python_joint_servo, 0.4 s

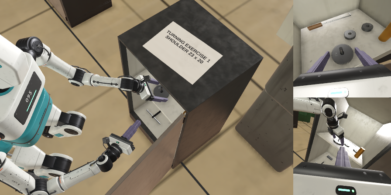R joints 28 15 -40 82 -88 34 -85, 559 92 605, 39 90 -17, 88 -32 34, 0. L joints 24 9 -10 88 -15 -74 -141, 639 334 532, 62 36 -69, 50 -86 0, 106. Torso joints 72. Camera 717 -433 1878, -10 47 -88, 98 19 -1
right.servo_j([0.496, 0.258, -0.697, 1.433, -1.539, 0.600, -1.477])
right.gripper.move(0.000)
left.servo_j([0.423, 0.163, -0.175, 1.540, -0.270, -1.295, -2.457])
left.gripper.move(0.106)
torso.move(0.072)

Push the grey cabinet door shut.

right.servo_j([0.566, 0.361, -0.717, 1.551, -1.634, 0.630, -1.237])
left.servo_j([0.393, 0.162, -0.181, 1.663, -0.266, -1.389, -2.468])
